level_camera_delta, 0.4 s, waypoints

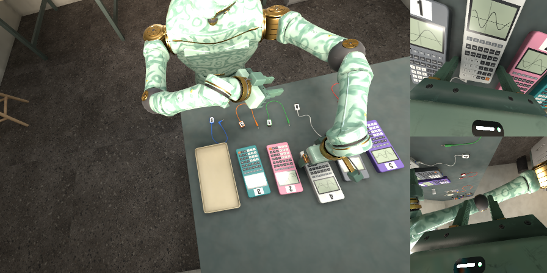R 137 509 356, 80 49 35, -41 1 91, 40. L 280 681 162, 1 100 -1, -98 1 -20, 87. Camera 1481, -13 92 37, 99 14 0

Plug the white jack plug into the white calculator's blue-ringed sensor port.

R500500500500501500500 L499441509500500500500
